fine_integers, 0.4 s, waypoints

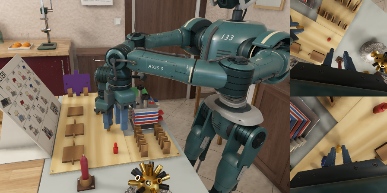R 564 -53 32, 0 0 -100, 66 75 0, 20. L 578 142 148, -1 0 -100, -7 100 0, 31. Base. Camera 785 733 522, -40 -82 -41, -90 43 2
56379,-5263,3202,-11053,-29406,9,2028,57784,14242,14835,1051,-31324,-47,3085,0,0,0

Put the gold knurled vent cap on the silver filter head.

55779,-5523,9631,-6076,-30758,21,0,57778,14243,14843,1051,-31325,-47,3085,8,-6,-1
